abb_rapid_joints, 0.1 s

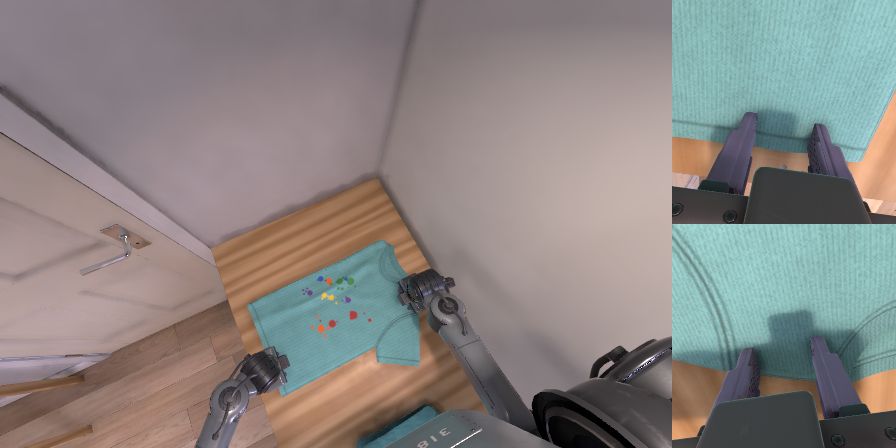R joints -28 -2 6 98 -4 -69 -93, 231 -275 15, 0 0 -100, 100 0 0, 47. L joints -13 25 -37 95 -30 -67 -20, 225 152 15, 0 0 -100, -100 0 0, 47. Torso joints 652. Base. Camera 210 -24 959, 33 -16 -93, -43 -90 0
T_ROB_R: MoveAbsJ [-28.4,-1.7,6.3,97.6,-3.8,-69.1,-92.9], vmax, fine, tool0;
T_ROB_R: g_MoveTo 47.0;
T_ROB_L: MoveAbsJ [-12.6,24.6,-36.8,94.6,-29.9,-66.7,-20.2], vmax, fine, tool0;
T_ROB_L: g_MoveTo 47.0;
Set_torso [651.8];
Set_base [0.0,0.0,0.0];

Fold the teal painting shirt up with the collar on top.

T_ROB_R: MoveAbsJ [-28.2,-1.7,6.4,97.2,-3.9,-68.8,-92.9], vmax, fine, tool0;
T_ROB_L: MoveAbsJ [-12.3,24.6,-37.2,94.0,-29.5,-66.3,-20.3], vmax, fine, tool0;
